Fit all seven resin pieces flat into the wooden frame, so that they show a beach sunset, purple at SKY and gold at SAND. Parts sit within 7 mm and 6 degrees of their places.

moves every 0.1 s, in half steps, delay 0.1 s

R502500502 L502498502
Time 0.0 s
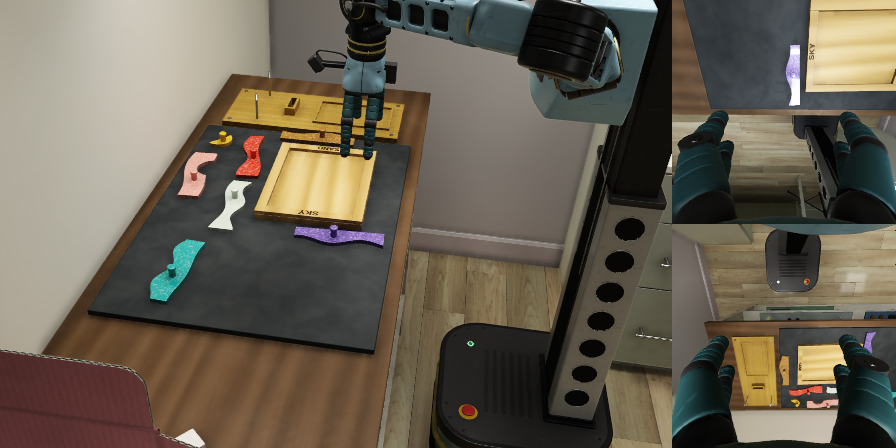C536 R567627614500600500484500401111t519434631i519566631m481566631r481434631e581586688 L516649523500600500516500599111t519566631i519434631m481434631r481566631e576588476

B501503502
B503509508
L502500498 B506519516
B509528524
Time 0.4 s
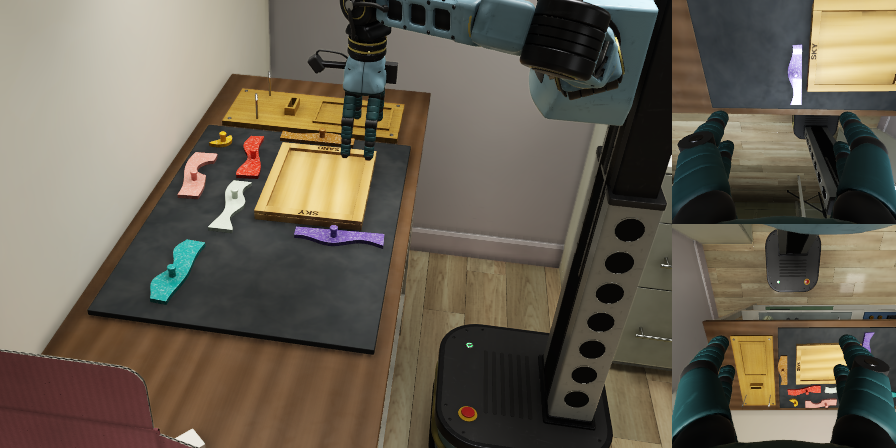C536 R565627611500600500486500401111t519434631i519566631m481566631r481434631e577586684 L516648519500600500514500599111t519566631i519434631m481434631r481566631e577588471

B511538532
R500498488 B513546539
B515553544
B517558548
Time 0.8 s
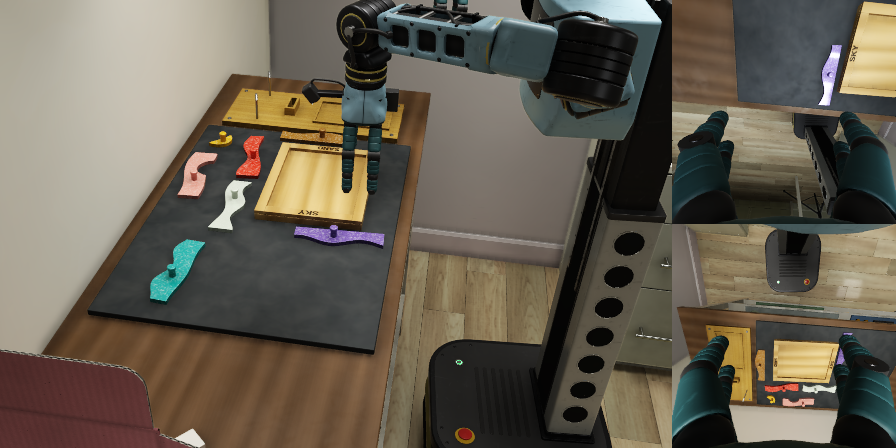C536 R555627586500600500497500400111t519434631i519566631m481566631r481434631e559586660 L516649489500600500503500600111t519566631i519434631m481434631r481566631e581588449

B517562552
B518565555
B518566556
B518565555
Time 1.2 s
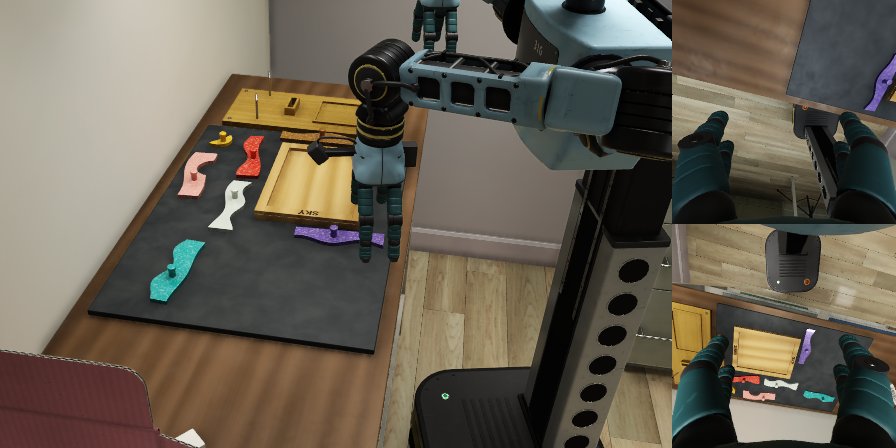C536 R545627549500600500512500401111t519434631i519566631m481566631r481434631e538586623 L521649447500600500488500599111t519566631i519434631m481434631r481566631e592588418

B517563553
B516560551
B515555547
B514549541
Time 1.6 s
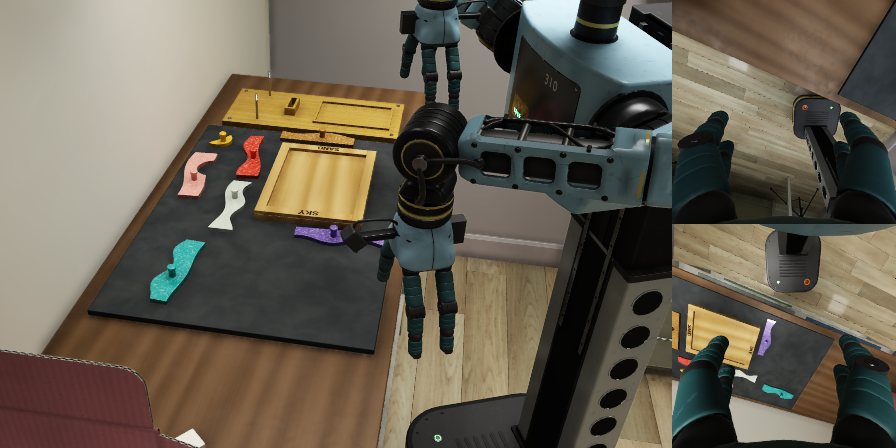C536 R541627512500600501526501404111t519434631i519566631m481566631r481434631e523586585 L533649408500600500474500596111t519566631i519434631m481434631r481566631e607588390

B513541534
B510533527
B507523520
B504513512
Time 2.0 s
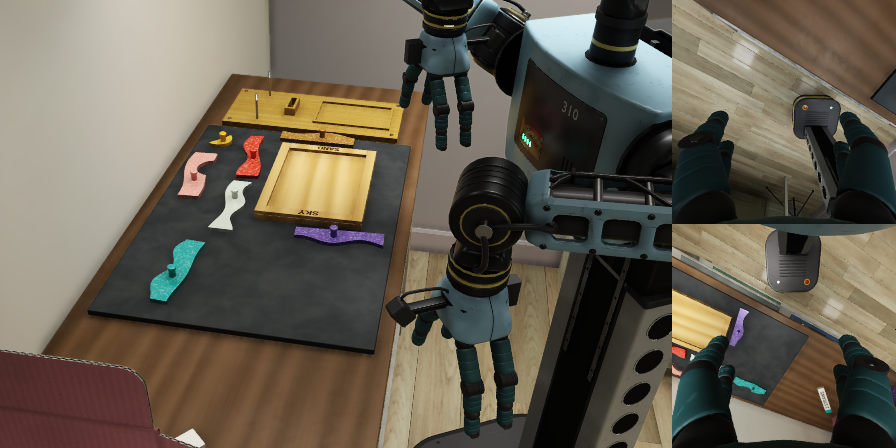C536 R541627491500600501534501406111t519434631i519566631m481566631r481434631e517586563 L541649387500600501466500594111t519566631i519434631m481434631r481566631e617588375

hold
hold
hold
hold
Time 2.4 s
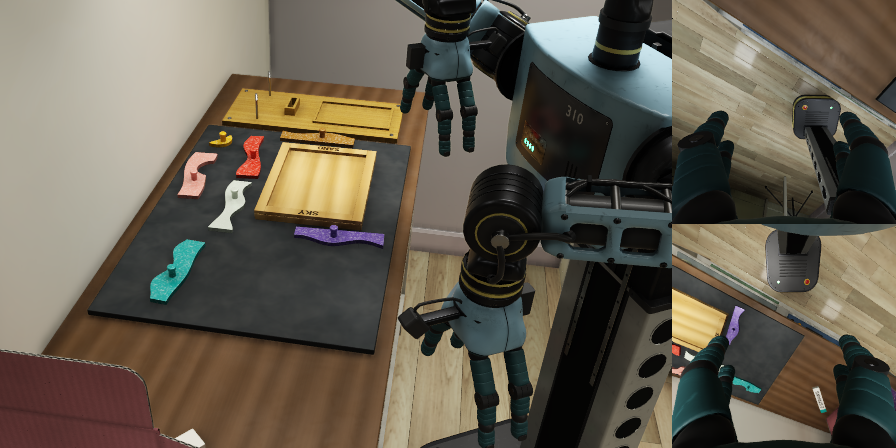C536 R541627491500600500535500406111t519434631i519566631m481566631r481434631e517586561 L542648386500600500465500594111t519566631i519434631m481434631r481566631e618588374

hold
hold
hold
hold
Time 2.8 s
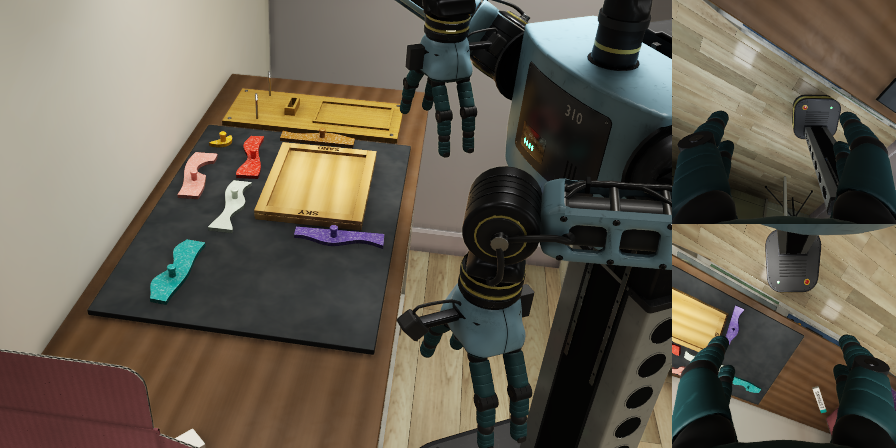C536 R541627489500600501535500406111t519434631i519566631m481566631r481434631e517586561 L542649385500600500465500594111t519566631i519434631m481434631r481566631e618588374

hold
hold
hold
R500502502500498500500t500503500i500497500m500497500r500503500
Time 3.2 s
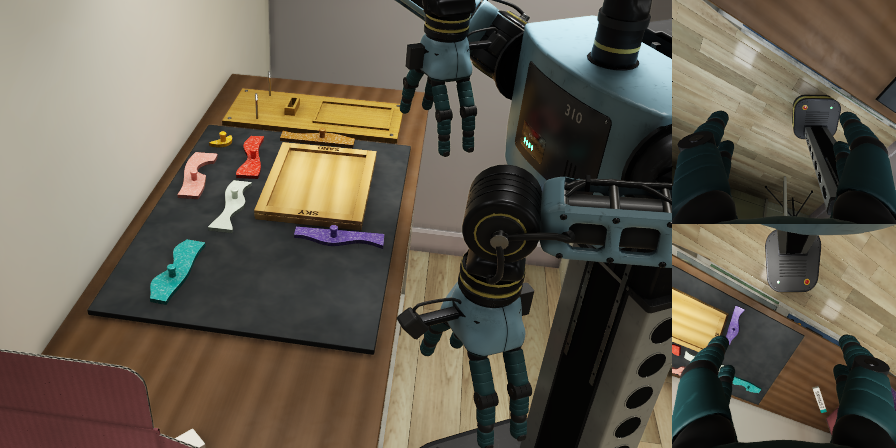C536 R541627490500600500535500406111t519434631i519566631m481566631r481434631e517586561 L542649386500600500465500594111t519566631i519434631m481434631r481566631e618588374

R498506506500496500500t500512500i500488500m500488500r500512500
R490520514500490502500
R482534524498484502500t500511500i500489500m500489500r500511500
R471554533498474502500t500511499i500490499m500490499r500510499
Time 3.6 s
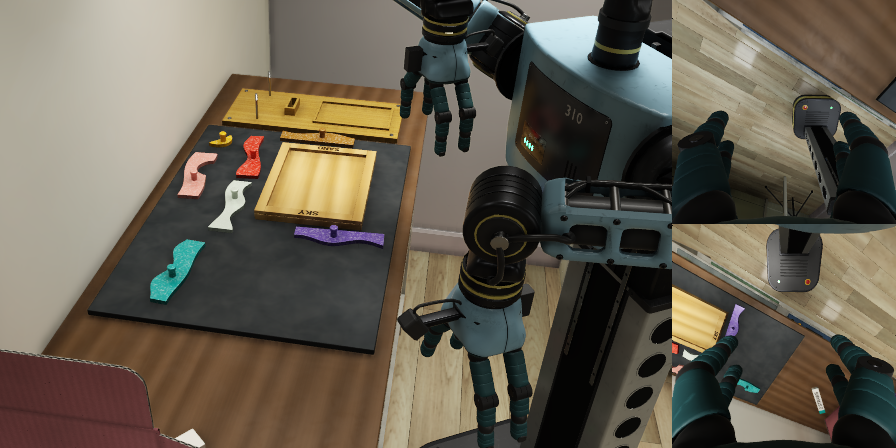C536 R540629491500600500539500408091t519446631i519554632m481554632r481446632e516588562 L542649385500600500465500594111t519566631i519434631m481434631r481566631e618588374

R463568541498466502500t500511500i500489500m500489500r500511500
R457578547498462504500t500511500i500489500m500489500r500511500
R455582549498458504500t500512500i500488500m500488500r500512500
R455584551498458506500t500512500i500489500m500489500r500511500e511560568
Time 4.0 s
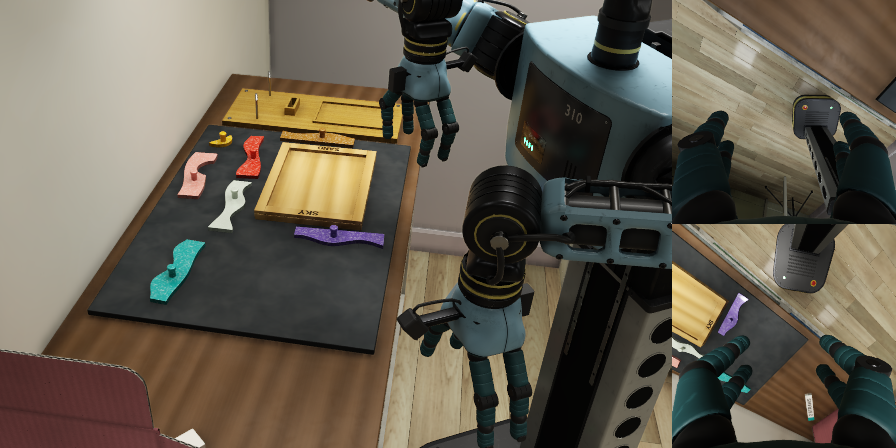C536 R533640497499600499556500417065t519460631i519542631m481542631r481458631e515598571 L542649386500600500465500594111t519566631i519434631m481434631r481566631e618588374

R455586551498458504500t500512500i500489500m500489500r500511500e519556570
R455586551498458504500t500511500i500488500m500488500r500512500e523560570
R455586551498458504500t500505500i500489500m500489500r500511500e529556571
R455586551498456504500t500505500i500494500m500494500r500506500
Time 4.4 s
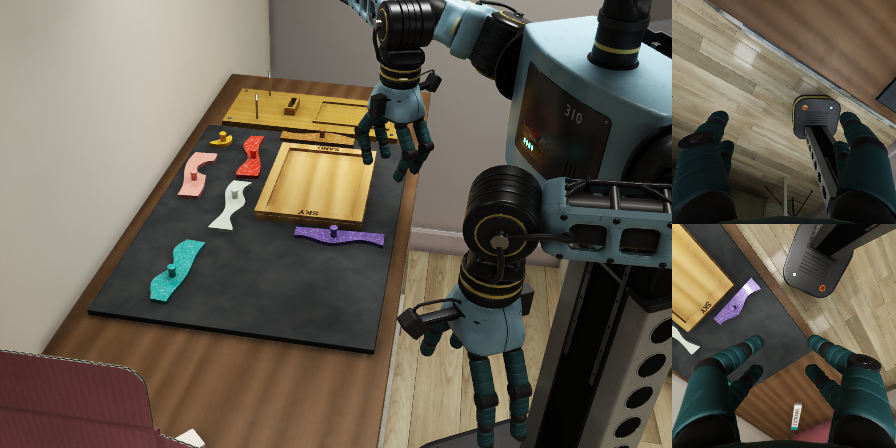C536 R526654505498600497573499432039t519473631i519529631m481529631r481471631e518607582 L542649386500600500465500594111t519566631i519434631m481434631r481566631e618588374

R453586553498456506500t500501499i500498499m500498499r500502499
R455586553498458504500t500506499i500494498m500494498r500506498
R455586553496458504500t500501500i500499500m500499500r500501500
R455586553496458504500t500504500i500493499m500493499r500507499
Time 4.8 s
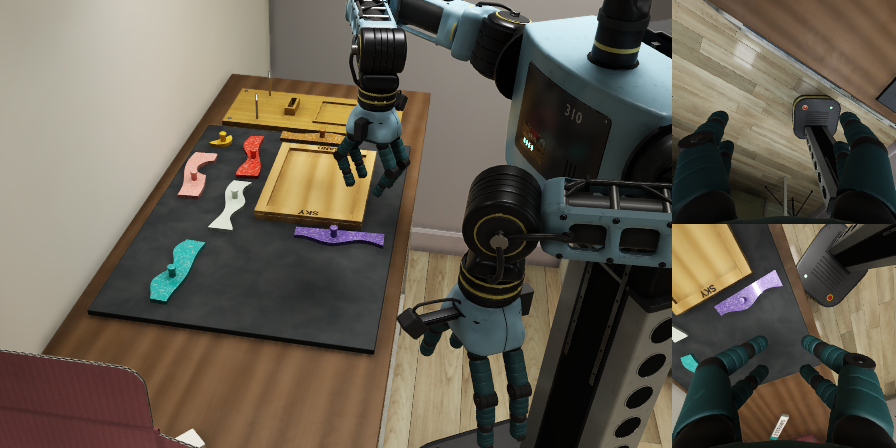C536 R518668513497600494587499451030t519477631i519524630m481524630r481476630e524615592 L542649386500600500465500594111t519566631i519434631m481434631r481566631e618588374

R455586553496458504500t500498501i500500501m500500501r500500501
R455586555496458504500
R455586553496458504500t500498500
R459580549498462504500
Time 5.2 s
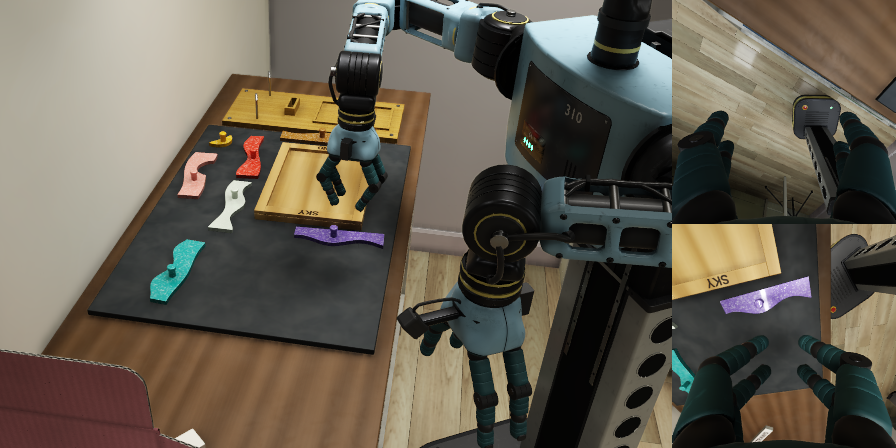C536 R511682521498600491596499472031t519476631i519523631m481523631r481477631e532620599 L542649386500600500465500594111t519566631i519434631m481434631r481566631e618588374

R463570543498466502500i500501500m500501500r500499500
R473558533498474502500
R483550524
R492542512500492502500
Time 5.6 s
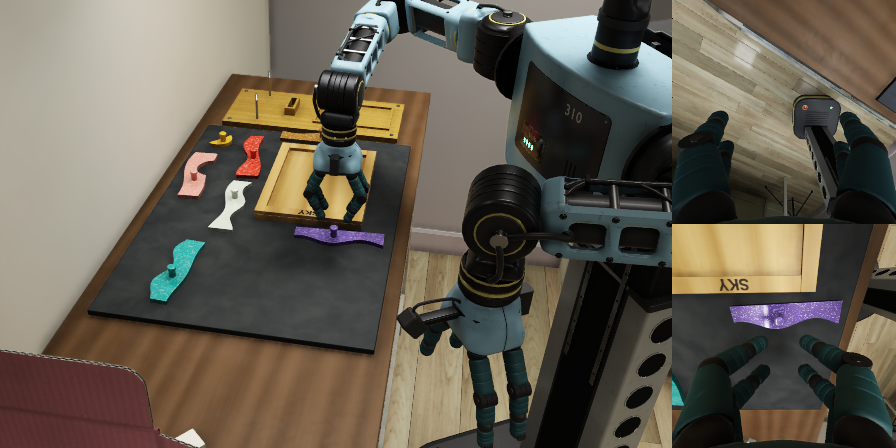C536 R506692527499599489599499488032t519476631i519524631m481524631r481476631e535622602 L542649386500600500465500594111t519566631i519434631m481434631r481566631e618588374

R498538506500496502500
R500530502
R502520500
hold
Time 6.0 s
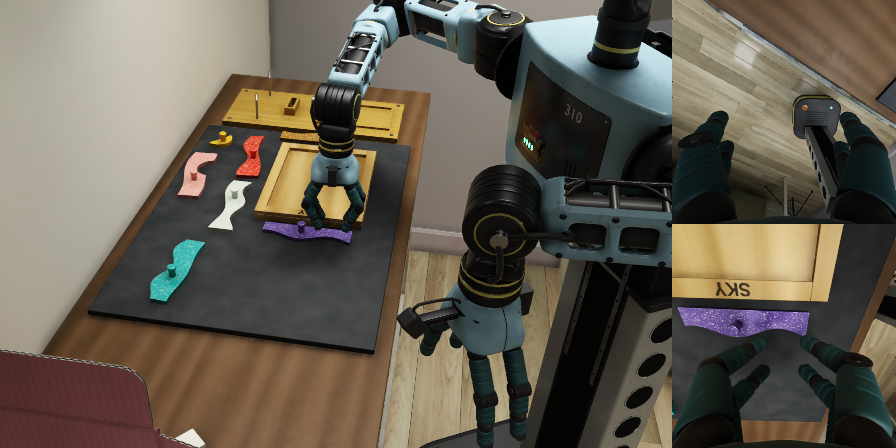C536 R505697527499599490600500490032t519476631i519524631m481524631r481476631e535623601 L542649386500600500465500594111t519566631i519434631m481434631r481566631e618588374

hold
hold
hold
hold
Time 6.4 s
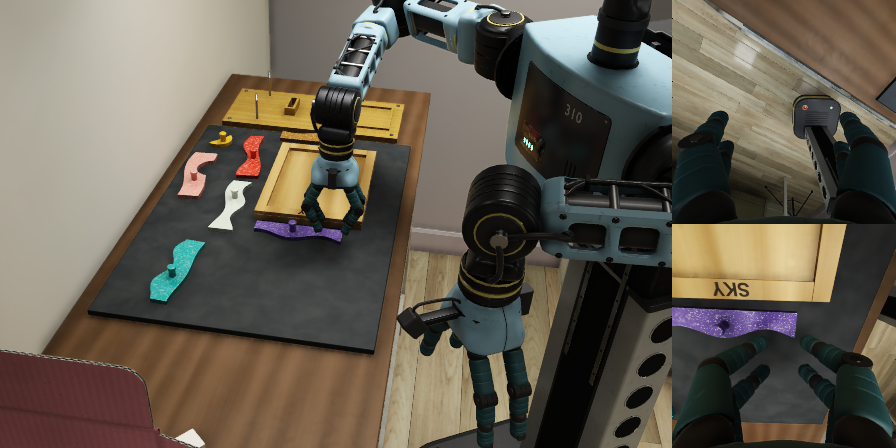C536 R505698527499599489600500490032t519476631i519524631m481524631r481476631e534623601 L542649386500600500465500594111t519566631i519434631m481434631r481566631e618588374

hold
R502498502
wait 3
R502494500
R502488500
R500476502
R492468502
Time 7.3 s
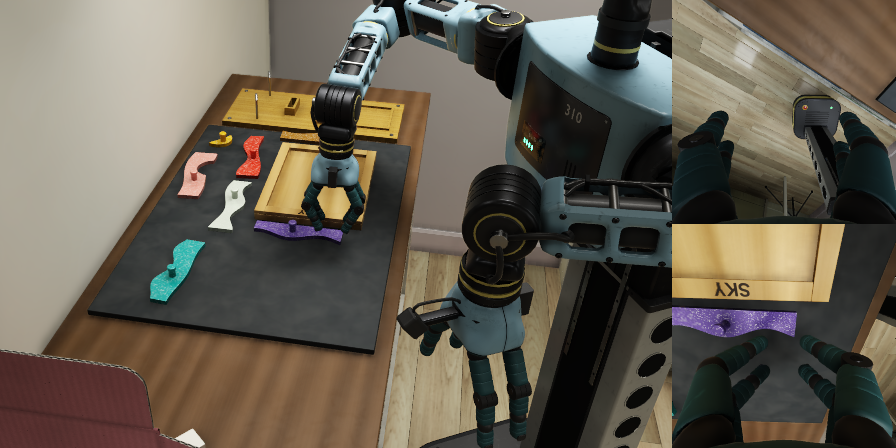C536 R505696527499599489599500490032t519476631i519524631m481524631r481476631e535623602 L542649386500600500465500594111t519566631i519434631m481434631r481566631e618588374

R472468505500502500500
R446478509500506500500
R420488512500508500500
R408498516500508500500
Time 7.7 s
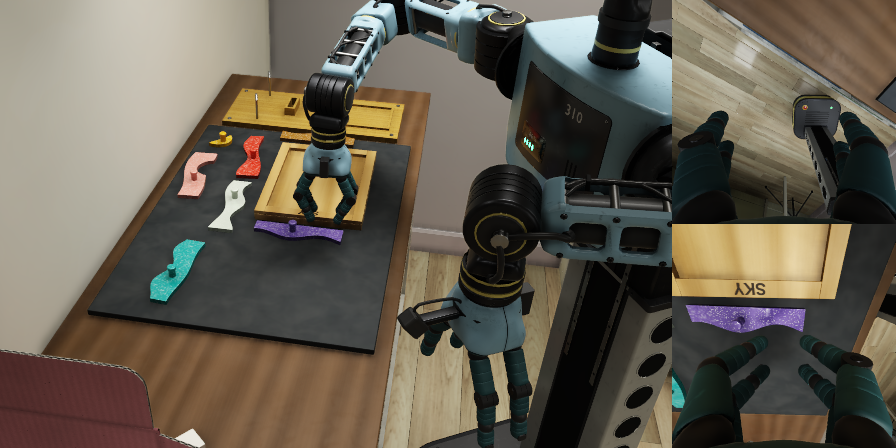C536 R499692528499599489599500488032t519476631i519524631m481524631r481476631e534622601 L542648386500600500465500594111t519566631i519434631m481434631r481566631e618588374

R416508514500508500500e470498477
R436516513e474496479
R462526507
R482530506
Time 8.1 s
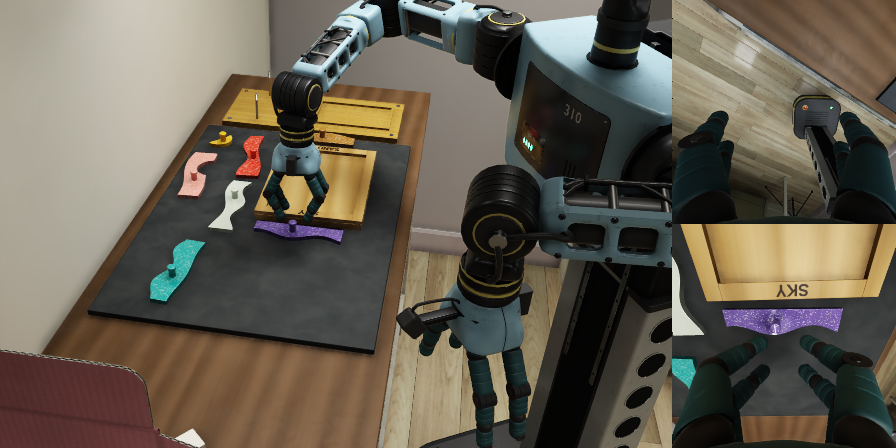C536 R487695530499599489599499485032t519476631i519524631m481524631r481476631e530622597 L542649386500600500465500594111t519566631i519434631m481434631r481566631e618588374

R494528502
R500520502
hold
hold
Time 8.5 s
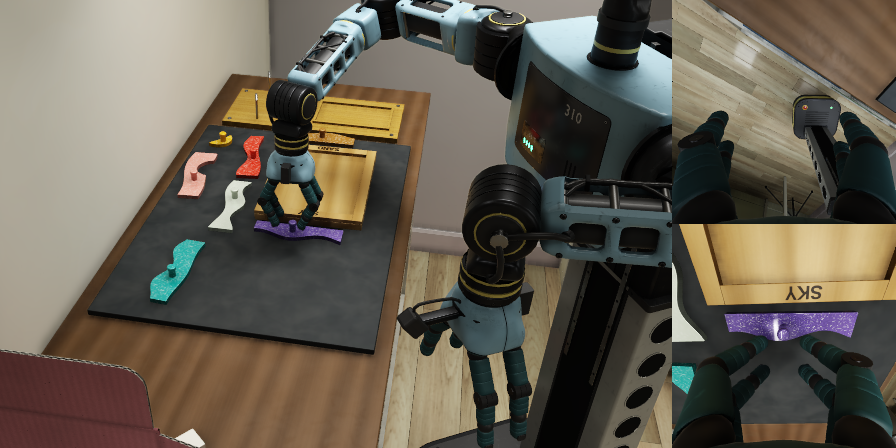C536 R486698530499599490599500484032t519476631i519524631m481524631r481476631e529623597 L542649386500600500465500594111t519566631i519434631m481434631r481566631e618588374

hold
R502500500
hold
R502500500
R502502500t500505500i500495500m500495500r500505500
R502510500
R502522500i500495500m500495500r500505500
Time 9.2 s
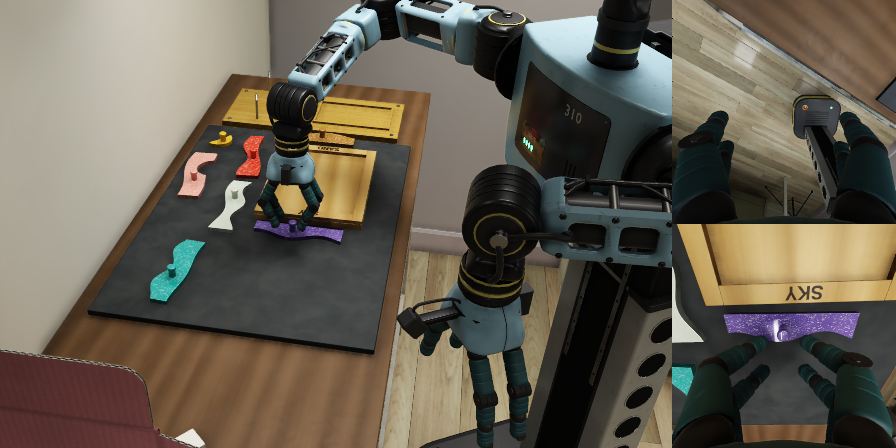C536 R486699530499599489599500484028t519478631i519522631m481522631r481478631e529623597 L542649386500600500465500594111t519566631i519434631m481434631r481566631e618588374

R502530500t500505500i500495500m500495500r500505500
R502532500t500505500i500495500m500495500r500505500
R502524500i500495500m500495500r500505500
R502516500t500505500i500495500m500495500r500505500
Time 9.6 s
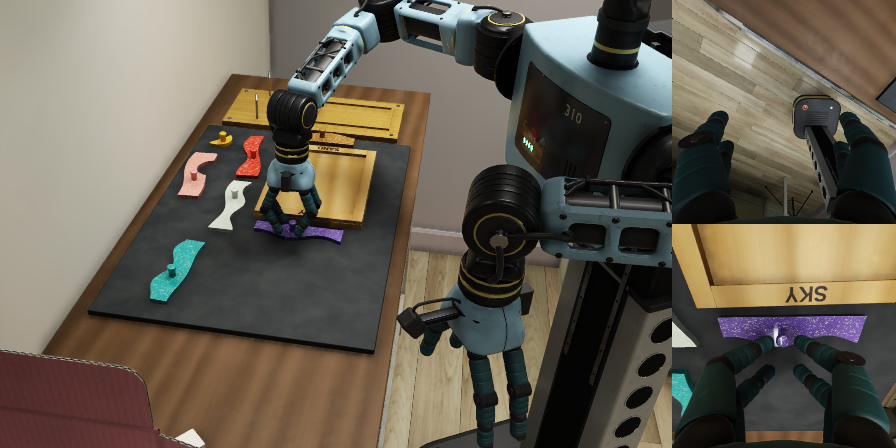C536 R486703530499599490599500484016t519484631i519517631m481517631r481483631e528624596 L542649386500600500465500594111t519566631i519434631m481434631r481566631e618588374

Rt500499500i500495500m500495500r500505500
Rt500499500i500495500m500495500r500505500
Ri500499500m500495500r500505500
Rm500495500r500505500
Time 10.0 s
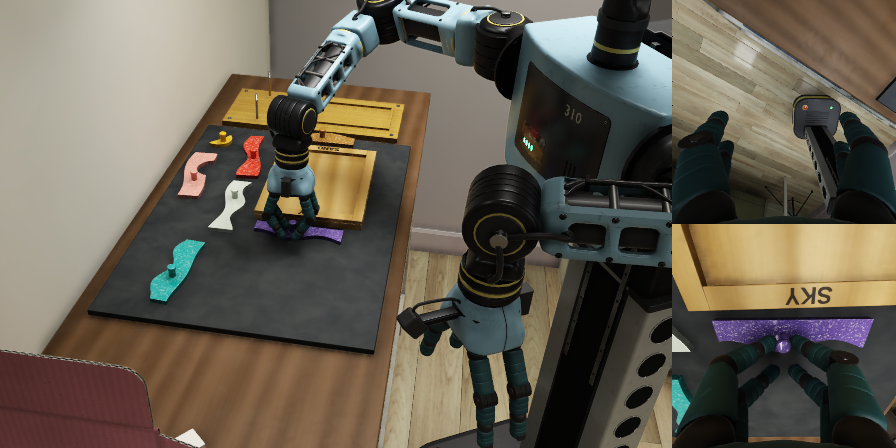C536 R486705530499599490599500484011t519484631i519512631m481511631r481489631e528624596 L542649386500600500465500594111t519566631i519434631m481434631r481566631e618588374

Rm500495500r500505500
Rt500501500i500497499m500498499r500502499
Rt500506498i500490496m500493496r500507496
Rt500510496i500483493m500487493r500513493
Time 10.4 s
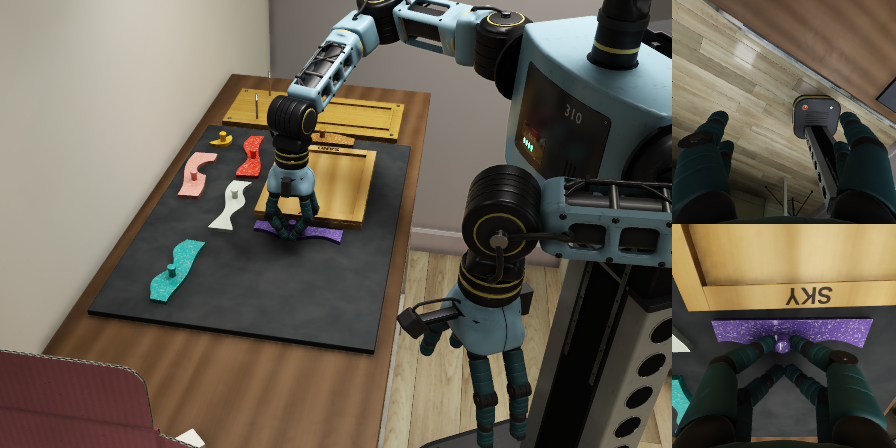C536 R486705530499599490599500484011t519485631i519512631m481507631r481493631e528624595 L542649386500600500465500594111t519566631i519434631m481434631r481566631e618588374

R502494500t500512495i500481491m500483491r500517491
R502486500i500483492
R502468500m500485492r500515492
R504448502500502500500
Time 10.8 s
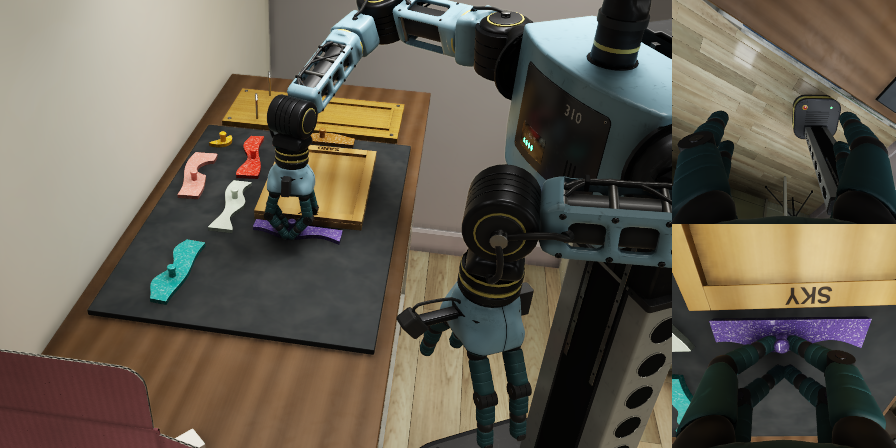C536 R486704530498599489599500484006t519486630i519509631m481505630r481495630e528624596 L542649386500600500465500594111t519566631i519434631m481434631r481566631e618588374

R502430504500512500500
R502424508502526500500
R502432512502550500500
R502450520502574500500
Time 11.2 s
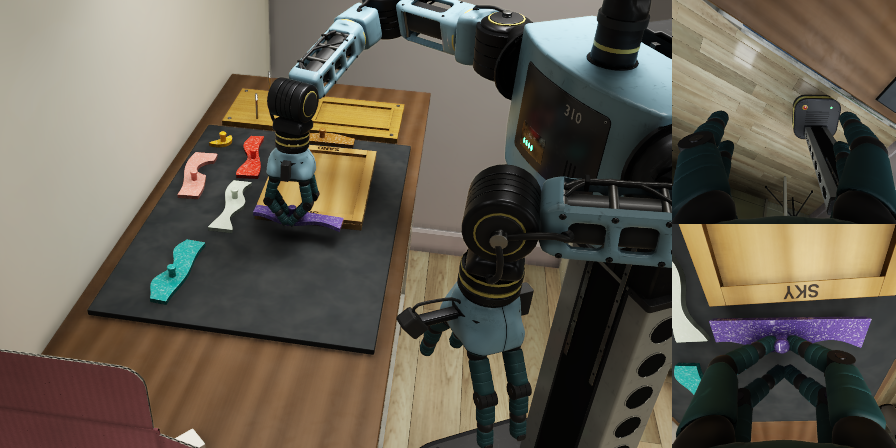C536 R486694531497599490597500477006t519486630i519509631m481505630r481495630e530622598 L542649386500600500465500594111t519566631i519434631m481434631r481566631e618588374

R501470526502598500500
R501486534502612500500
R503494536502620500500
R505498540502622500500
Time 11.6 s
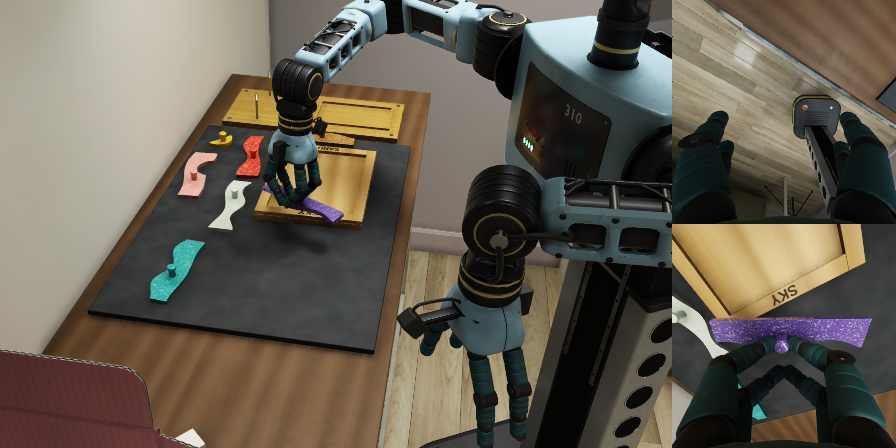C536 R486689535493600494573501432006t519486630i519509631m481505630r481495630e534621601 L542649386500600500465500594111t519566631i519434631m481434631r481566631e618588374

R509498540502624500500
R511500542502624498500
R513500544502624498500
R517500544500624498500
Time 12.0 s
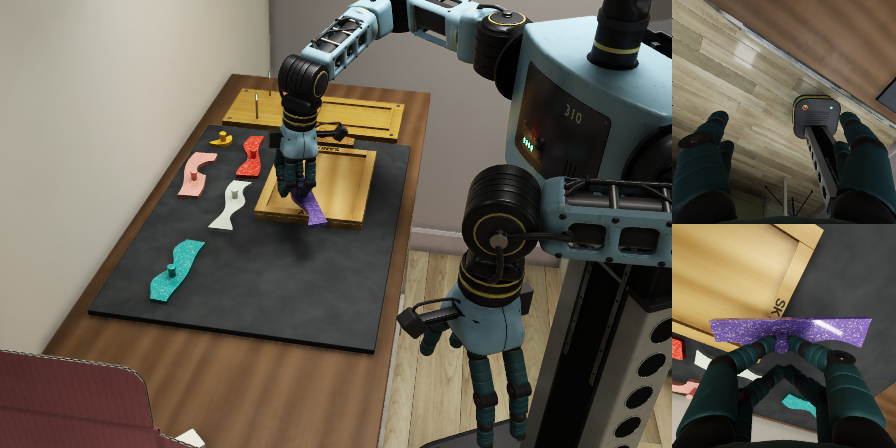C536 R487689541491600500515502401006t519486630i519509631m481505630r481495630e536622603 L542649386500600500465500594111t519566631i519434631m481434631r481566631e618588374

R521500544500626498500
R523498542500626498500
R525498543502626498500
R527498539502624498500
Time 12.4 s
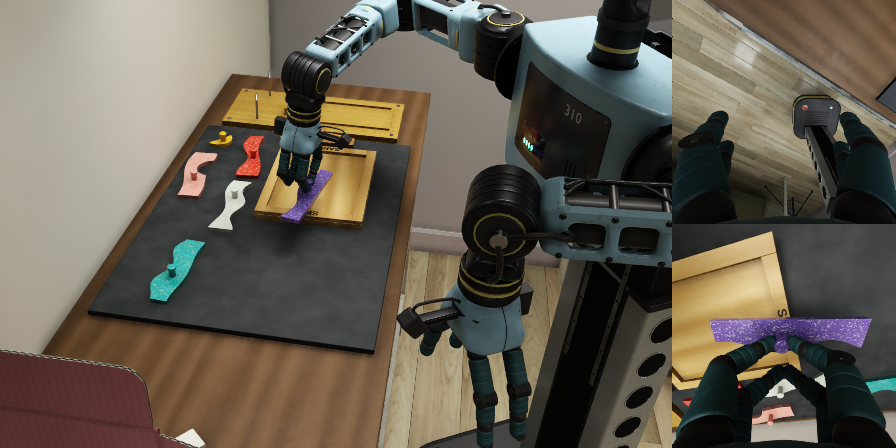C536 R490689548494600505450502413006t519486630i519509631m481505630r481495630e540622605 L542649386500600500465500594111t519566631i519434631m481434631r481566631e618588374

R531500539500624498500
R533500535500622498500
R533500533500618498500
R531502527500608498500
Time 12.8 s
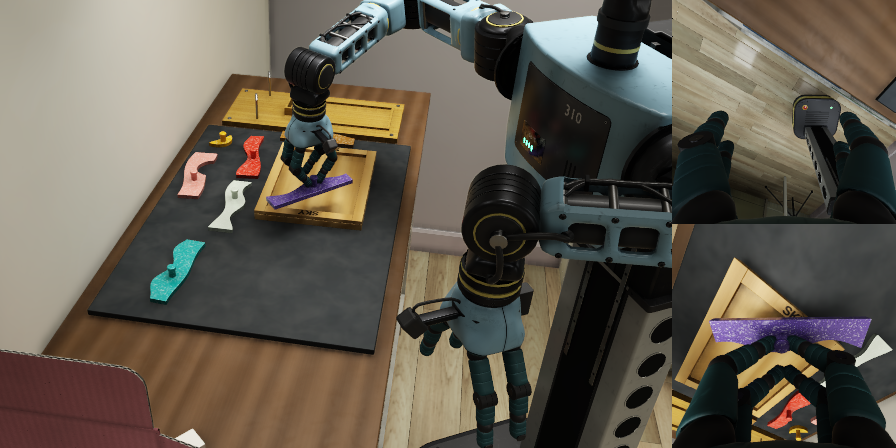C536 R494689554500600508407503463006t519486630i519509631m481505630r481495630e544621607 L542649386500600500465500594111t519566631i519434631m481434631r481566631e618588374

R524512520498586498500
R518522512498562500500
R512532506500538500500
R508536504
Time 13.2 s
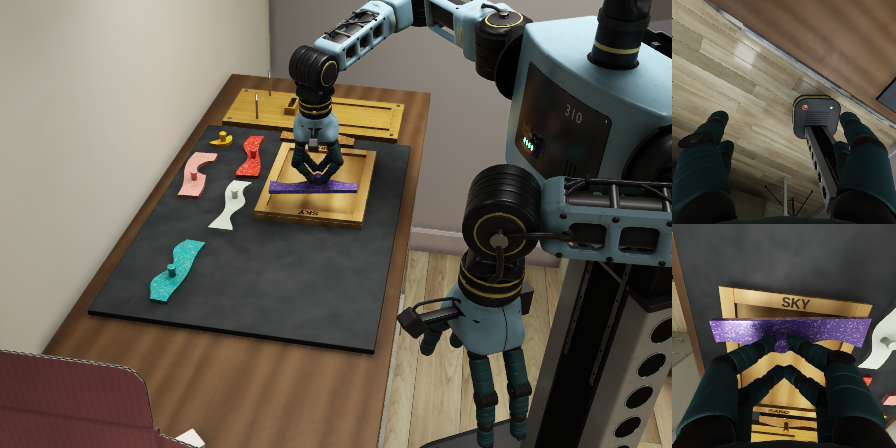C536 R498691557504600506400504508006t519486630i519509631m481505630r481495630e547621609 L542648386500600500465500594111t519566631i519434631m481434631r481566631e618588374

R504530502500508500500
R502520502
R502510500
hold
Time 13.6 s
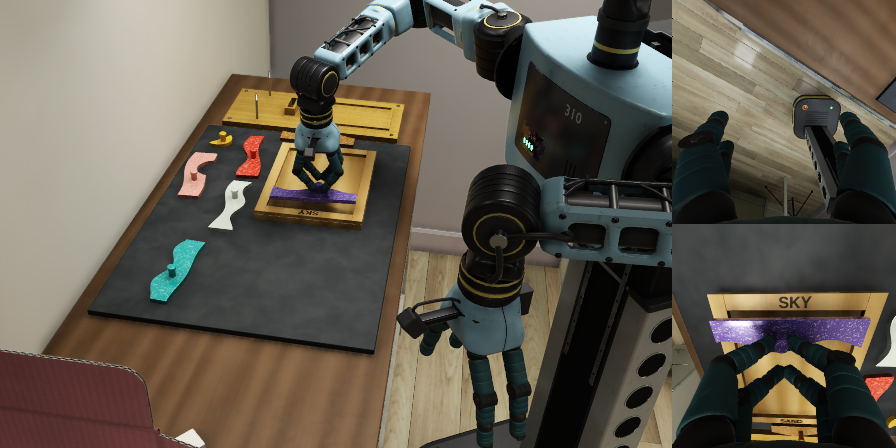C536 R498696558505600506401504514006t519486630i519509631m481505630r481495630e546621608 L542649386500600500465500594111t519566631i519434631m481434631r481566631e618588374

hold
hold
R500506498504500500500
R496514498506500500500
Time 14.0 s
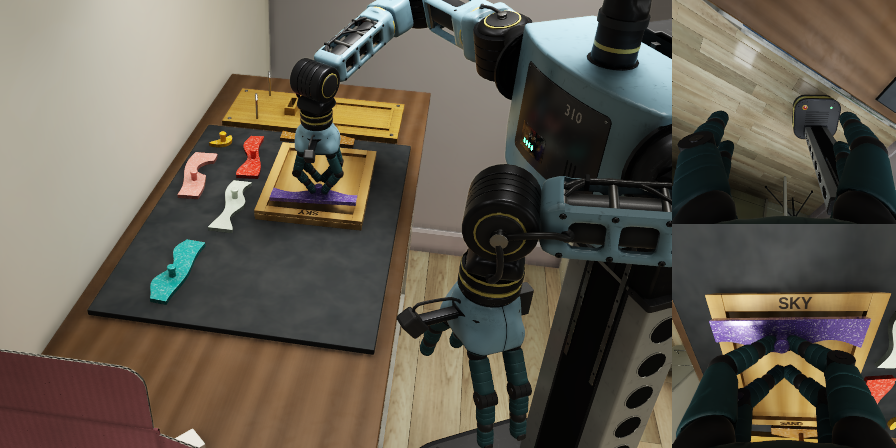C536 R498696558505600506401504514006t519486630i519509631m481505630r481495630e546621608 L542648386500600500465500594111t519566631i519434631m481434631r481566631e618588374

R496518498506500500500
R498518500
R498514500
R498510502
